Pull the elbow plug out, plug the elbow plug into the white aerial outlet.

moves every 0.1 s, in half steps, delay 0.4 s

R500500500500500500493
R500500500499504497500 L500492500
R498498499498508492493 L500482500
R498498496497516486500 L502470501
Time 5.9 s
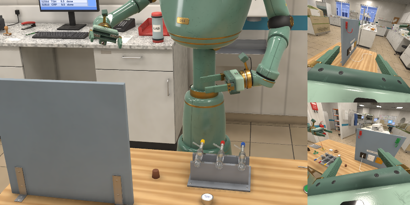C523 R443614685516513402407468480110e489580779 L535631596401510497497507600110e616595657

R495498494496522481493 L502458501
R493496493497526476500 L500442500
R492496490497526476493 L500430500
R493498488497526476500 L500424500e525486505
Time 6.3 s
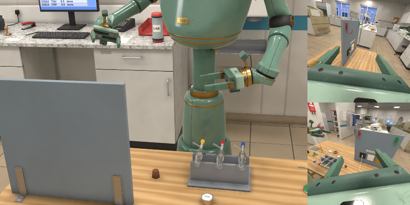C523 R443614685511511401405473486096e492581779 L535628596401510497497506600110e617594658

R495498487495526475493 L500422500e524486504
R493498486495526475500 L500422500e527486499
R494498481495524475493 L501422498e529486493
R494496477496524473500 L501428498e526486491
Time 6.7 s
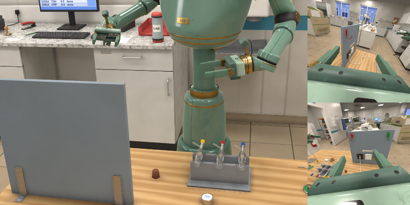C523 R441613682494508401401490505082e501583776 L535614596401511497497506600110e623591659

R495496472496524473493 L500438500e521488490
R496498463495524472500 L500452500
R497498452494522474493 L500464500
R497496433494518474500 L500478500
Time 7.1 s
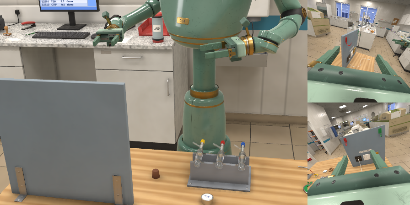C523 R440613678478508403403509523068e508585773 L535598596401511497497507600110e629588658

R499494412495514475493
R501492399496508481500
R504490391498500489493
R508490389501494496500e317490477
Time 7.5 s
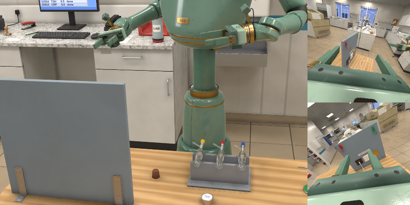C523 R439613668465509407412529536054e510588768 L535590596401511497497506600110e632586656

R510494396506490502500
R508500414510488507500
R507500432510488507500
R508500457507492504500
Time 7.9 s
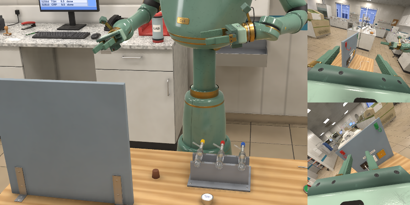C523 R440610645464510407416538538040e483590763 L535590596401510497497507600110e632586656

L502498501
R501500498
hold
hold
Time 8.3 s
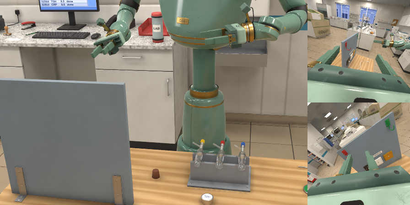C523 R441610631469514406412533534040e465588753 L535590596401510497497506600110e632586656

R500502500 L500502500
R500508500e497508501 L501508498e514502490
R502516501e497516501 L500516500e525502481
R502524501e497524501 L500524500e526510479
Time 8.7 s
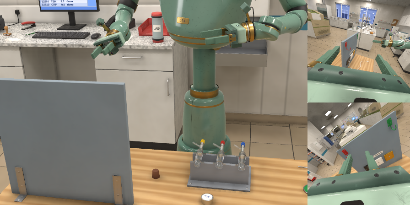C523 R441610630469515406412532534040e464588753 L535590597401510497497507600110e632586656

R500530500e497532501 L502530501e522516481
R500540500e500540500 L502540501e521524483
R500546500e504544501 L500546500e518528484
R500552500e511548498 L500552500e512532486
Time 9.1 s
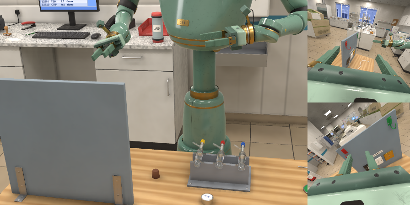C523 R441613630469515406412532534040e464591753 L535593596401510497498507600110e636587653

R500550500e508546498 L500550500e510534490
R500544500e503542499 L501544498e510534490
R499540502e499540502 L500540500e510532490
R499540502e500540500 L500540500e507534493
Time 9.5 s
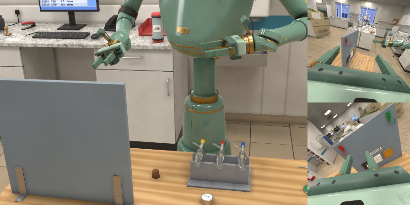C523 R441623630469515406412532534040e465600753 L535603596401510497498506600110e639593650

R500540500e497540501 L502538501e507534493
R500540500e498542499 L502540501e507534493
R500540500e497542501 L500540500e507536493
R500542500e500542500 L500542500e504538493
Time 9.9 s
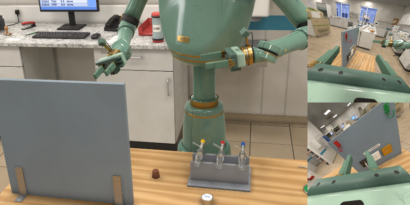C523 R441633631469515406412532534040e465609753 L535612596401510497498507600110e641600648

R500542500e497542501 L500542500e504536493
R500542500e500542500 L500542500e504536493
R500542500e500542500 L500542500e504536493
R500540500e500542500 L500540500e504536493
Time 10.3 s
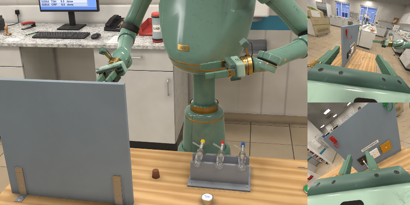C523 R441641630469515406412532534040e465618752 L535621596401510497498506600110e642608646

R500542500e500542500 L500542500e503536495
R500542500e500542500 L500542500e503536495
R502540501e499540502 L500540500e503536495
R502538501e496540502 L500538500e503536495
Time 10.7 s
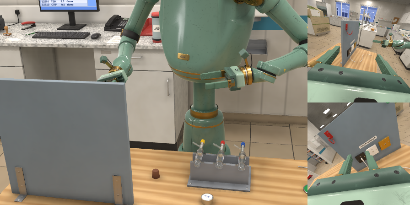C523 R441650630469515406412532534040e465627752 L535630596401510497498507600110e643615645

R500542500e497542501 L499542502e503536495
R500542500e500544500 L499544502e503536495
R500542500e500544500 L500542500e502536497
R500542500e500542500 L501540498e502536497
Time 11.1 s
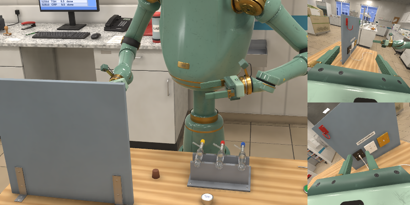C523 R441659631469515406412532534040e465636753 L535639596401510497498506600110e644623644

R500540500e500542500 L500540500e502536497
R500538500e497540501 L500540500e502536497
R500540500e497540501 L500540500e502536497
R500540500e497540501 L500540500e502534497
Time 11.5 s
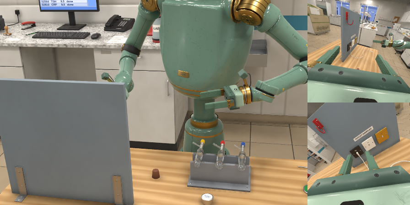C523 R441668630469515406412532534040e465645752 L535648596401510497498506600110e645631643

R500540500e500540500 L500540500e502534497
R499540502e500540500 L502540501e502534497
R499540502e499542502 L500538500e502534497
R500536500e492540502 L500534500e504532493
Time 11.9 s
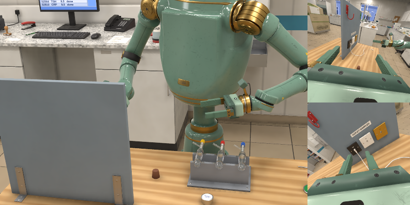C523 R441677630469515406412532534040e464653752 L535657596401510497498507600110e645639642

R500526500e486534503 L500528500e507528493
R500518500e492524502 L500520500e506518495
R500510500e497512501 L500510500e503508495
Re503504499 L502504501e501500498
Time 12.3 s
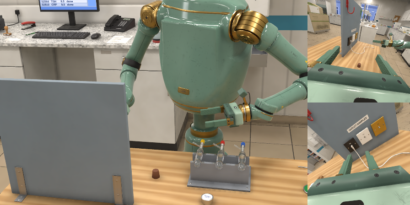C523 R441685631469515406412532534040e464662753 L535665596401510497497507600110e645646641

hold
hold
hold
hold
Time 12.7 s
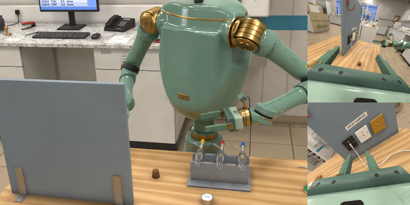C523 R441688630469515406412532534040e462665753 L535668596401510497498507600110e646648640

R503502485506498502500
R505506465512494503500
R506510446522490507500
R507514432528488509500
R509516426532488510500
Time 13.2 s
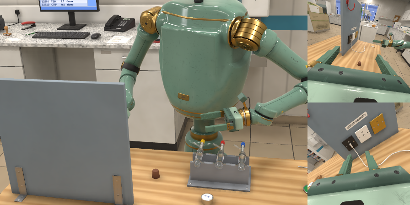C523 R441688630469515406412532534040e461665752 L535668596401510497498506600110e646648640

R510514425532486510500 L500500500
R511514420533486508500
R510516417532486507500
R509516412530488509500
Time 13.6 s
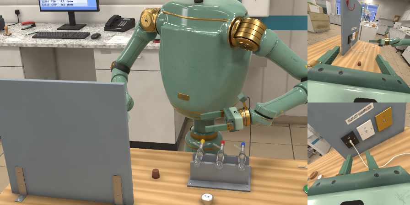C523 R442690618474528408408522533040e446660736 L535668596401510497497506600110e646648640

R507516411529488507500
R505512426523490506500
R502508448517494504500
R499504473
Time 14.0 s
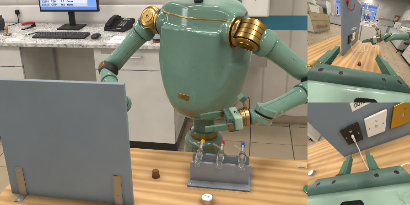C523 R443694601479547414404508528040e437653713 L535668596401510497497506600110e646648640

R499500487
hold
hold
hold
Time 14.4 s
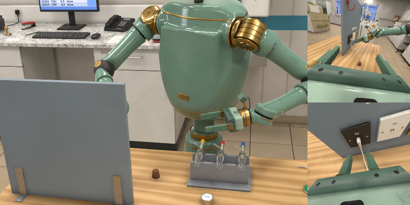C523 R443696587481558421403500523040e437647697 L535668596401510497498506600110e646648640

R495500497
R490500490
R485500483
R484500474
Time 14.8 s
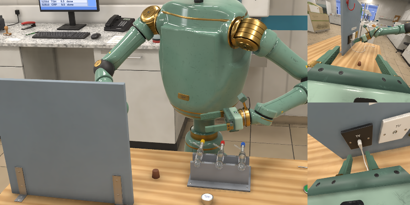C523 R443696586481559421403500523040e437647697 L535668596401510497498506600110e646648640

R484498470
R489498470502502501500e512496472
R492500476
R495500482500500500500
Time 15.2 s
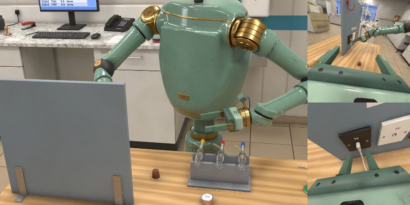C523 R440696582481559421403500523040e438645693 L535668596401510497498506600110e646648640

R497500491
R501500496
hold
R500498500
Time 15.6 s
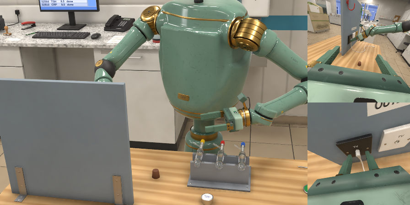C523 R438696577481559422403500524040e440644688 L535668596401510497498506600110e646648640

R500498500500500500460
hold
hold
R497500501
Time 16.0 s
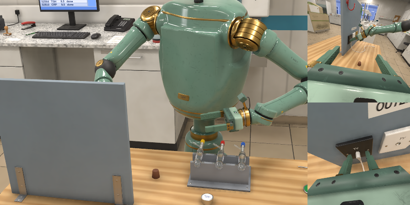C523 R438696576481559422403500524040e440644687 L535668596401510497498506600110e646648640

hold
hold
hold
hold
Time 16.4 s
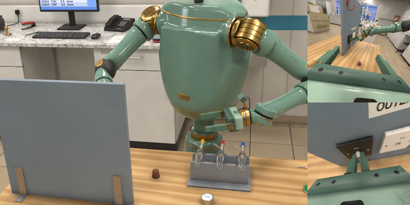C523 R438696576481559422403500524011e440644687 L535668596401510497498506600110e646648640

R499500504
R500500510
R502500516
R503498521
R505498528
R503498531
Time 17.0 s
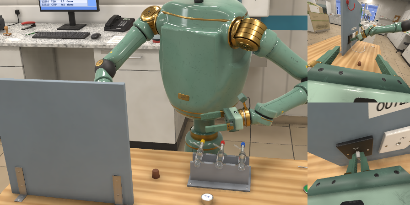C523 R438696576481559421403500524011e440644688 L535668596401510497498506600110e646648640

R490498529
R473500518
R455502513
R439502514
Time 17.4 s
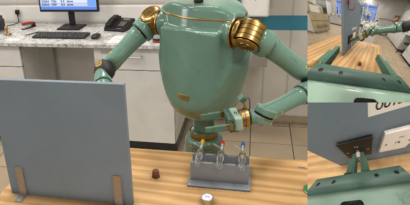C523 R438696579481559422403500524011e438645692 L535668596401510497498506600110e646648640

R433500517
R431500516
R437500511
R447500507
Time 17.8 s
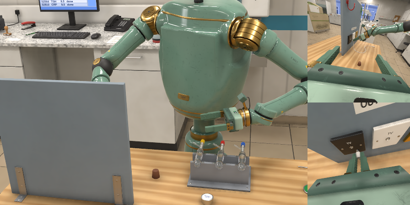C523 R431696583481559422403500524011e434642695 L535668596401510497498506600110e646648640

R461500505
R473498501
R484498499
R492500497
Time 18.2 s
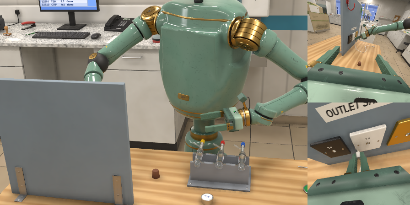C523 R418696586481559422403500524011e431637696 L535668596401510497498506600110e646648640

R498500496
hold
hold
hold
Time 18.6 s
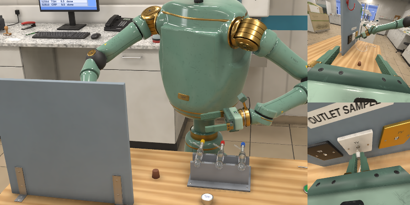C523 R412696586481559422403500524011e430635694 L535668596401510497498506600110e646648640

hold
hold
hold
R498498496
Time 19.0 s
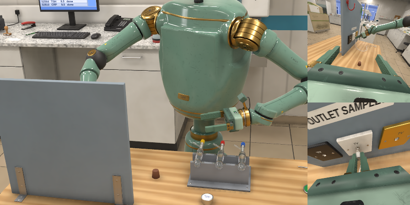C523 R412696586481559422403500524011e430635694 L535668596401510497498506600110e646648640

R496498492
R496498492
R497498493
R499500494
R497500493
R498500492
R498500492
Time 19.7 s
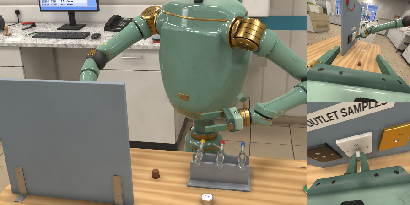C523 R411696584481559421403500524011e430634692 L535668596401510497498506600110e646648640

hold
hold
R497502491
R496502488
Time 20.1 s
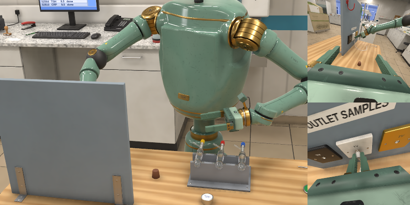C523 R411696584481559422403500524011e431633691 L535668597401510497498507600110e646648640

R497502486
R497502486
R496502485
R497502483
hold
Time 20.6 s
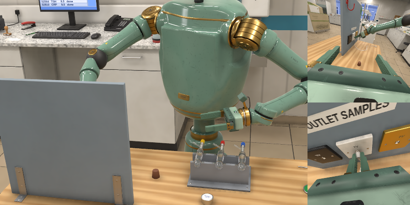C523 R411696584481559421403500524011e431633690 L535668597401510497498507600110e646648640

R495502482
R497502483
R497502486
R499502497500500500500
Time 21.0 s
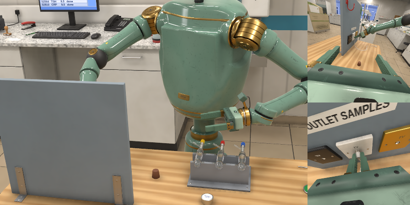C523 R411696583481559422403500524011e431633689 L535668597401510497498507600110e646648640

hold
hold
hold
hold
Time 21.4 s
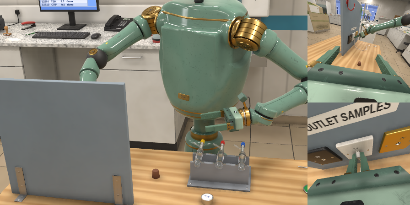C523 R411696583481559422403500524011e431632689 L535668597401510497498507600110e646648640

R500502500
R501502503
hold
hold
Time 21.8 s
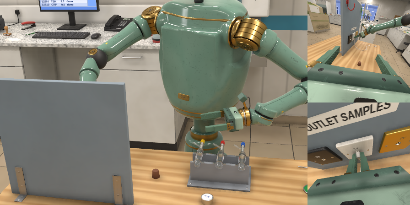C523 R411696583481559422403500524011e431632689 L535668596401510497498507600110e646648640

R501500503500500500529
hold
hold
hold
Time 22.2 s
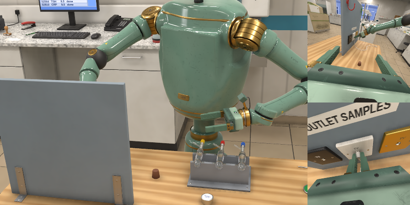C523 R411696582481559421403500524011e431633690 L535668596401510497498506600110e646648640

R501500503
R505500518
R509498537
R512490561
R515484578
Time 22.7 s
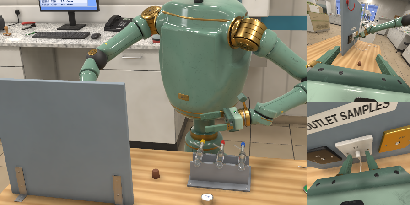C523 R411696583481559421403500524040e431633690 L535668596401510497498506600110e646648640

R518478584
R518476580
R514478565
R510482546
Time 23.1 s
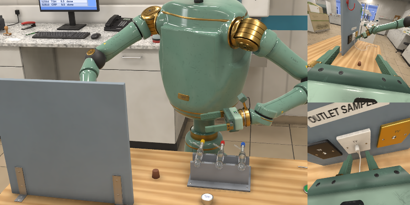C523 R413695592480559422403500524040e427635704 L535668596401510497498506600110e646648640

R506490523
hold
R502500501
hold
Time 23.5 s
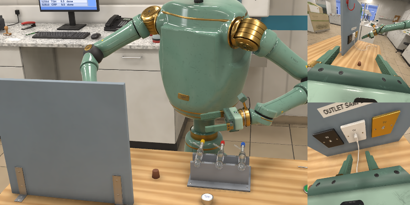C523 R417690608480559422403500524040e424634719 L535668596401510497498506600110e646648640

hold
hold
hold
hold
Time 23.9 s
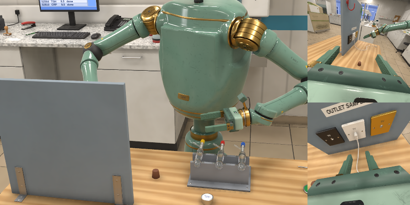C523 R417690610481559422403500524040e423634720 L535668596401510497498506600110e646648640

hold
hold
hold
hold
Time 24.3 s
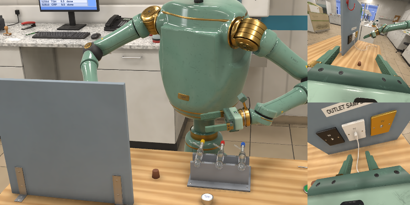C523 R417690610481559422403500524040e423634720 L535668596401510497498506600110e646648640

hold
hold
hold
hold
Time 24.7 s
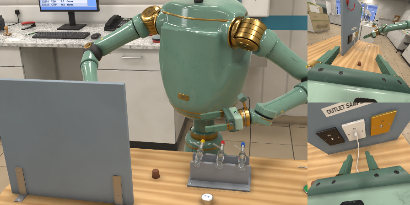C523 R417690610481559422403500524040e423634720 L535668596401510497498506600110e646648640

done
